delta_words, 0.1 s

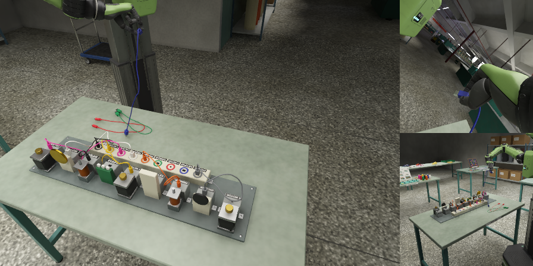R -234 310 948, 50 85 17, 69 -51 51, 3, tips 17 34 124, 16 60 125, 7 45 63, -10 43 56. Base. Camera 796, -1 66 75, 100 1 0

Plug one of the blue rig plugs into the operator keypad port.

R right 21 down 8 away 1 tipnear 10 cw 3 tipright 1 close 3t501518494i503482493m500500500r500500500 B500500500
